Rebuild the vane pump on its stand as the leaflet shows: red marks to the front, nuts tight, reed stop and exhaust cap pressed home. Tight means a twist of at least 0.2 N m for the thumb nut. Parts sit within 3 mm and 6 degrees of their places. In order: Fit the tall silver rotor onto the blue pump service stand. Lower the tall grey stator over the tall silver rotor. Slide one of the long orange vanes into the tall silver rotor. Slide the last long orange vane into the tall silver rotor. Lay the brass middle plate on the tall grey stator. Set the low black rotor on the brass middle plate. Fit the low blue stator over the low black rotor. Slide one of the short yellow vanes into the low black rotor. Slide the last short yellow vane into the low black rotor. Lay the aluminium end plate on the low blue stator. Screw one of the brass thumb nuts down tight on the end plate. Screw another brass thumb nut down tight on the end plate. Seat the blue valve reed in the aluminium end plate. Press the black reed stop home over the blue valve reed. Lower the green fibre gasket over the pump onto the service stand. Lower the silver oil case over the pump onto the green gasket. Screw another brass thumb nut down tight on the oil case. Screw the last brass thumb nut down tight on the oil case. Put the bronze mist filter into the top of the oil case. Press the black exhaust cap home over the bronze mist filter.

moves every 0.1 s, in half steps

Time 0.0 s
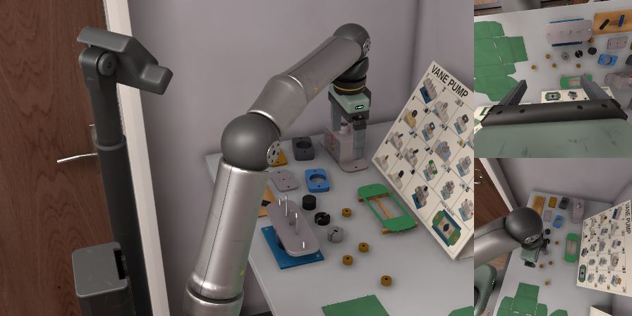C533 R553704579500600500475500597110e501656506

hold
R500492502
R499480504500500500460
R498492510500498500460
R498522518500498500460
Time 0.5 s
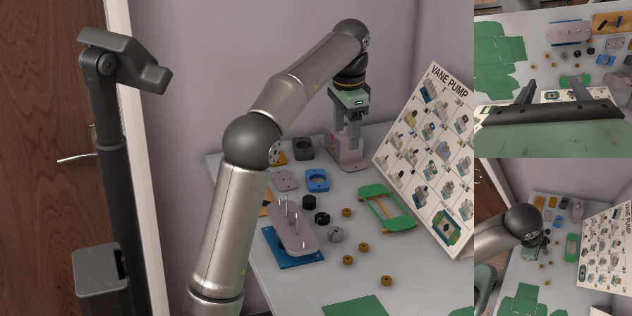C533 R553702580500600500474500596059e502656506

R498554528500492500484
R497578534500482500500
R497590534500474500500
R495594534500470500500
R495598532500468500500
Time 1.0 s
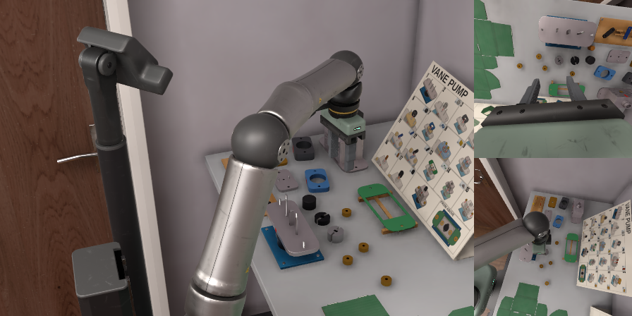C533 R552725589500600499454500589054e505659511

R496600528500466500500
R497600522502466498500
R498600518502468498500
R499600514500468500500
R500600510500468500500
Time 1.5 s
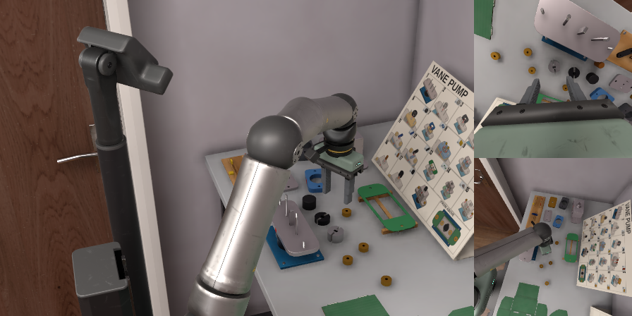C533 R551754595500600499428500570054e512664518

R499590506500476500500
R499578504500484500500
R499562504
R500544500
R500524500
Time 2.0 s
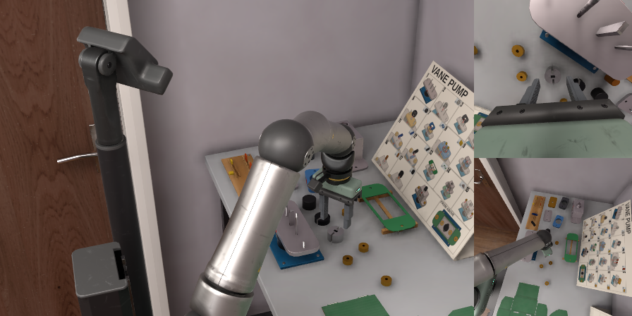C533 R551771595500600499422500562054e517669523

R500508500500498500500
R500500500
hold
hold
R500510500
R500526500502502500500
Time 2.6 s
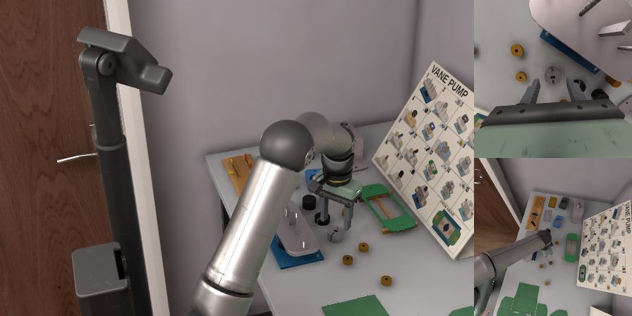C533 R551772595500600500421500561054e518670524

R502536500
R502538500500502498500
R500532500
R500524500
R502516500
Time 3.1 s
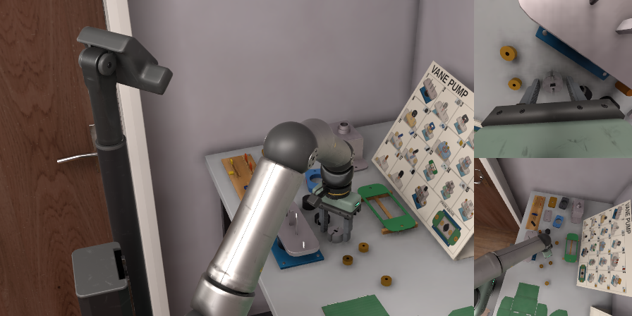C533 R551781595501600500422500562054e520673527

R502508500500500500460
R500500500500500500460
R500500498500500500460
R500500500500500500490
R500498500500500500490
R500488500500500500490
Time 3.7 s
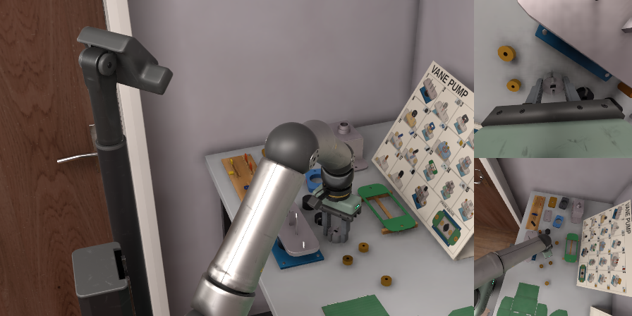C533 R552782595500600500422500562039e520673527

R500470500
R498448500500494500500
R494430499500484500500
R486422499500470500500
R478422497500456500500
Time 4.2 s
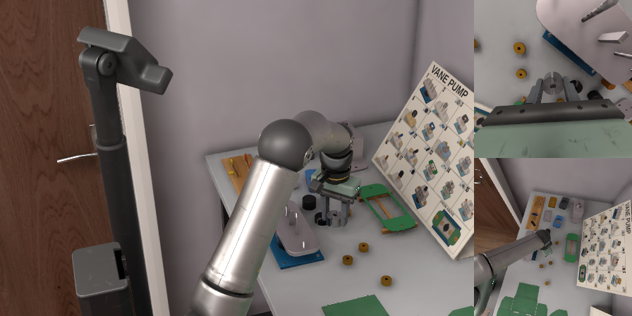C533 R550767595501600500415500552039e516668521

R470430496500448502500
R460436493500446502500
R453442492500446500500
R444448492500446500500
R441456491498448500500
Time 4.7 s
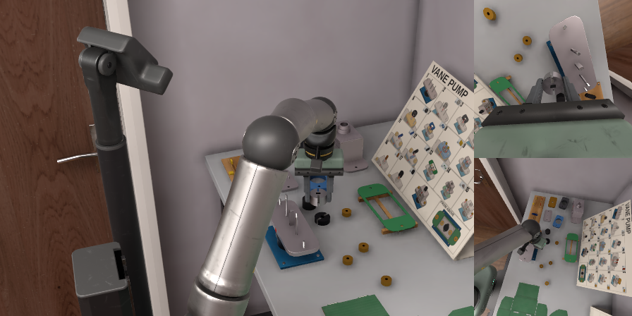C533 R538750593500600501400500503039e509661513

R439460491498452500500
R441470489500464500500
R451484491500480500500
R468500495500492500500
R484514499
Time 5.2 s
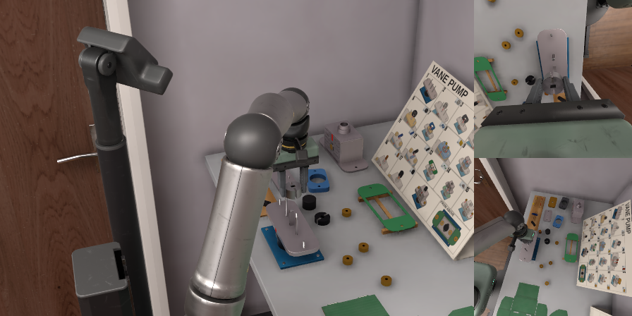C533 R524744591501600500403501475039e502657508

R494516499
R500508500
hold
hold
R500502500
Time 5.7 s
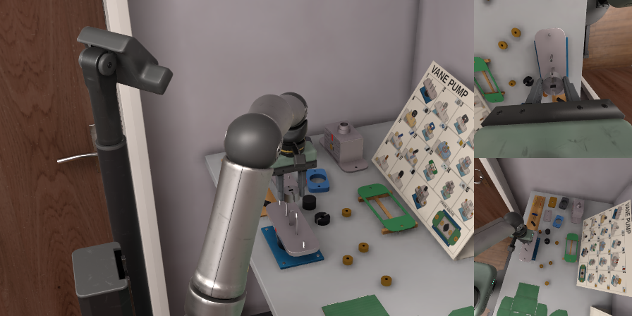C533 R524747591500600500403500475039e502657509

R500512500
R500526498
R500532498
R500530500
R500522500
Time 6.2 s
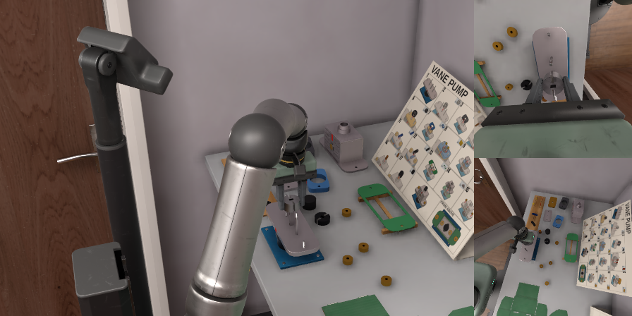C533 R524754591500600500403500475039e504658510

R500514500
R500510500500498500500
R500510500
hold
R500502498
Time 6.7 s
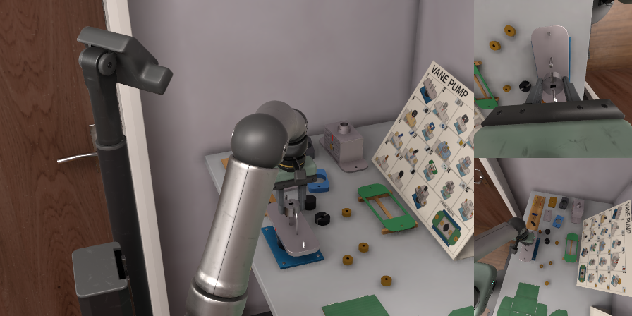C533 R524757591500600500403500474039e505659511

hold
hold
R500512498
R500524498
R500532498
R500534498
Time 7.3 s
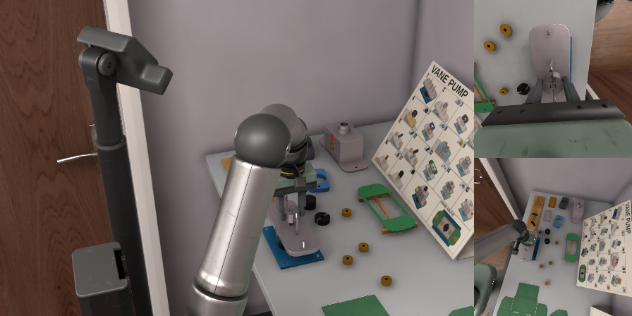C533 R524762591500600500403500474039e506660513

R500530498
R500524498
R500512498
R500504498500500500515
hold
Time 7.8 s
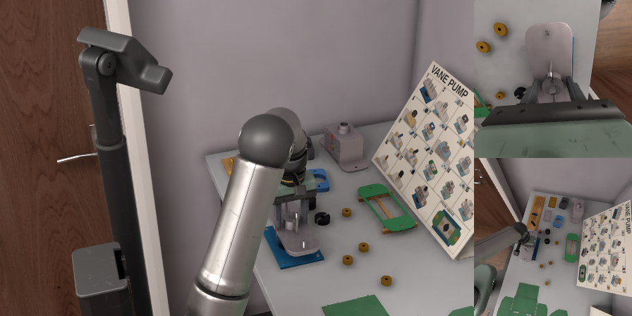C533 R524767591500600500403500474054e508661515

hold
hold
R500496502
R500478502
R502458500
R509442504500504500500
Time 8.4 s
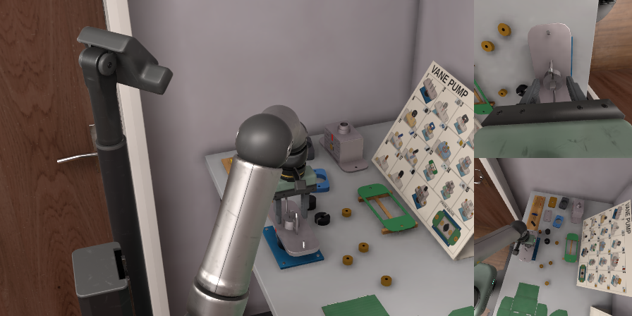C533 R524762591500600501403501474054e507660513

R516434512
R528438520498506500500
R541452527498508500500
R555470537500508500500
R562482542500508500520
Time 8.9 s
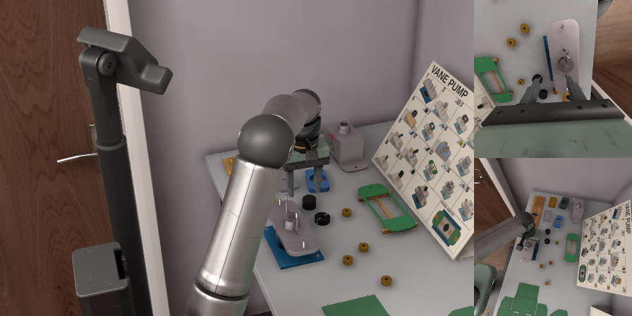C533 R534747597500600500402500480054e509662515

R563498540500508500500
R554512534500506500500
R534522522
R516526512
R505516505
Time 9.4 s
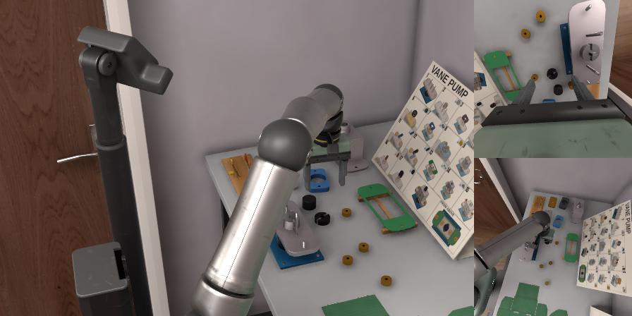C533 R545750605500600500401500485074e517669522

R500506500
hold
hold
hold
B500506500
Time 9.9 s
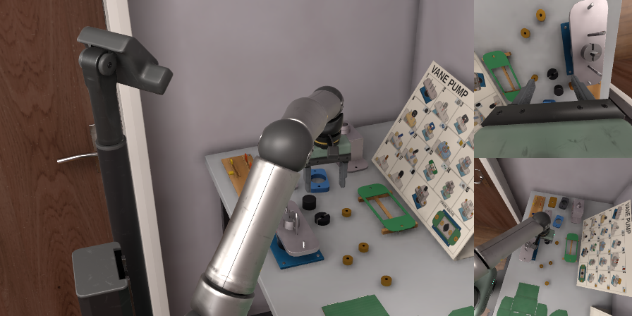C533 R545751605500600500401500484074e517669523

B500516500
R499502504 B500528500
B500539500
B500547500
B500554500
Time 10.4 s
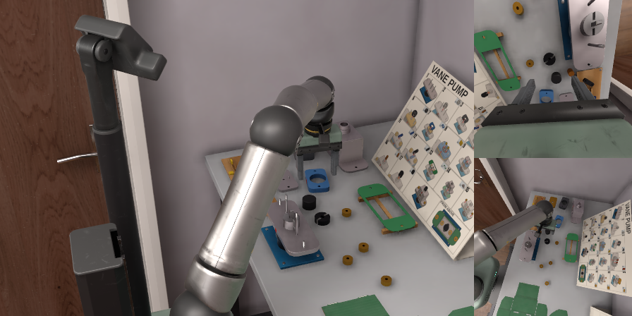C533 R541751621500600500401500484074e513669539

B499560501
B499563501
B500564500
B500563500
B500560500
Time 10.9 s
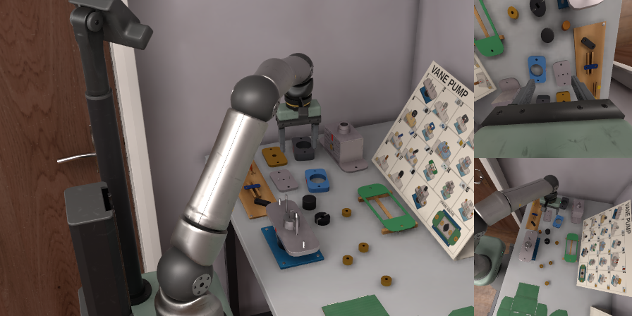C533 R532751655500600500401500484074e504669572

B500555500
B500549500
B500540500
B500530500
B500519500
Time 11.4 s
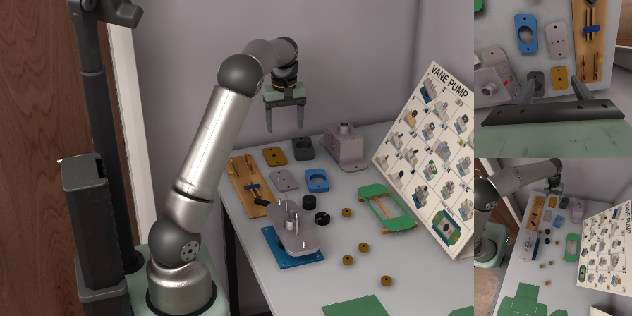C533 R525751679500600500401500484074e497669597

B500508501
hold
hold
hold
hold
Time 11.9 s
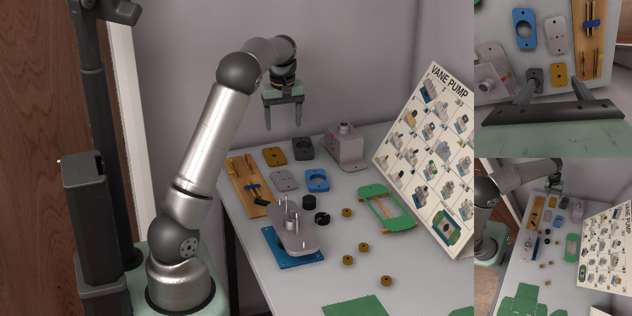C533 R525751681500600500401500484074e497669598

R502484500
R505472505
R513480515
R525502528500502500500
R538528541500506500500
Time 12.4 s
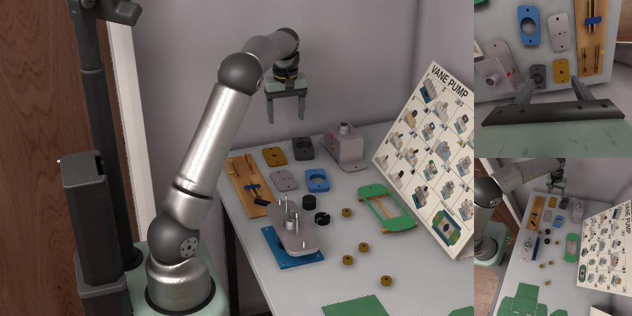C533 R528748685500600500401500485074e498671601

R545548549500508500500
R547564549500510500500
R540570543500510500500
R528572531500508500500
R519566518502506498500
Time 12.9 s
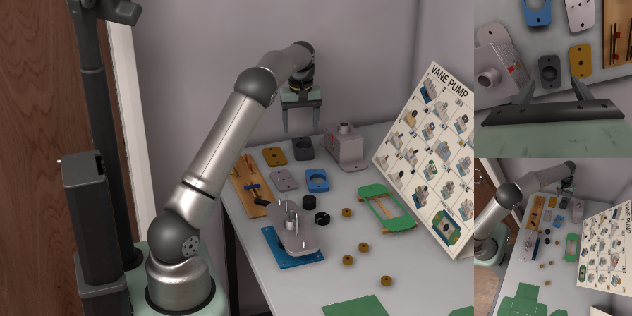C533 R539765696499600499400499493074e506687614

R510552508
R503536503
R500518502500500500500
hold
hold
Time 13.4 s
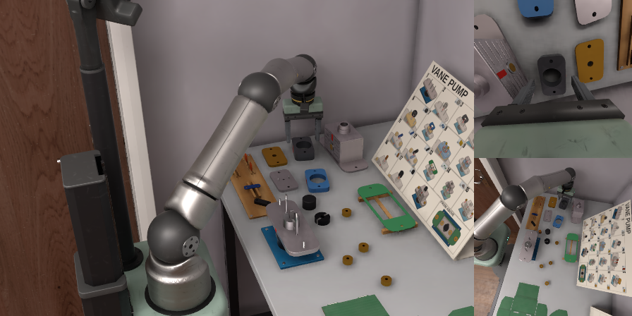C533 R540773698500600500400500494074e508690616

hold
hold
R500514500
R500528500
R500532498
R500528500
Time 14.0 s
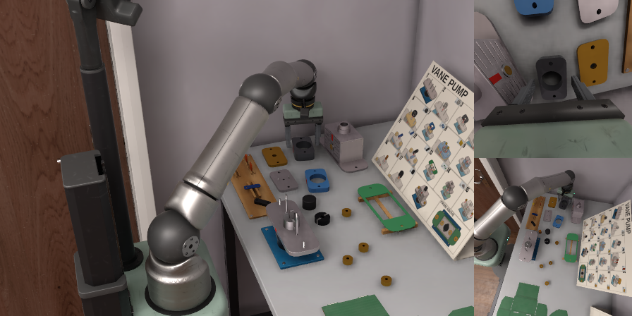C533 R540778697500600500400500494074e508692617

R502524500
R500520500
hold
R500502500
R500500500500500500460
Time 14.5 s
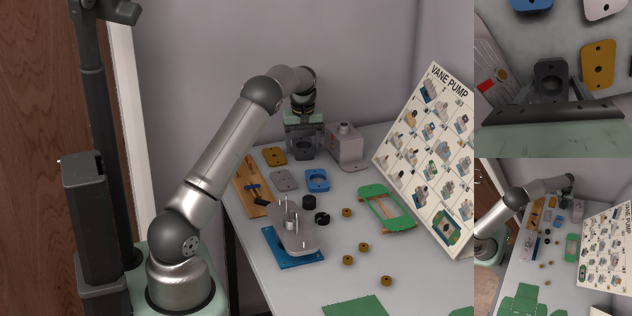C533 R540782697500600500400500494074e509693618

R500500500500500500460
R500500500500500500460
R500500500500500500490
R500496500500500500490
R500482500500500500490
R500464498
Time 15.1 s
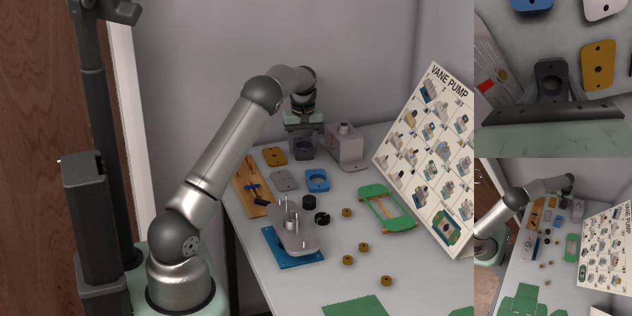C533 R540781697500600500400500494058e509693618

R499444494
R497434487
R495436474500498500500
R494444462
R494448452500498500500
